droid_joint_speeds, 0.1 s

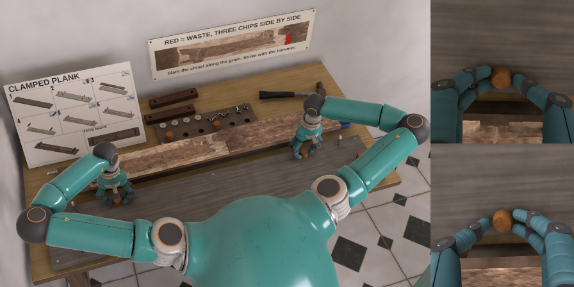R joints 114 103 -82 128 100 -81 -40, 412 -325 19, 0 0 -100, 0 100 0, 30, tips 0 -25 145, 12 23 147, -12 21 146. L joints 131 104 -101 127 -80 79 137, 410 336 18, 0 1 -100, 1 100 1, 29, tips 0 24 145, 12 -23 146, -12 -22 146. Torso joints 327. Base. Camera -540 304 1376, 61 -19 -77, -30 -95 0

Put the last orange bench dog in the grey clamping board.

[0.00, 0.00, 0.00, 0.00, 0.00, 0.00, 0.00, 0.71, 0.000, 0.011, 0.000, 0.000, 0.000, 0.000, 0.000, 0.000, 0.000, 0.00, 0.00, 0.00, 0.00, 0.00, 0.00, 0.00, 0.72, 0.000, 0.000, 0.000, 0.000, 0.000, 0.000, 0.000, 0.000, 0.000, 0.000, 0.000, 0.000, 0.00]
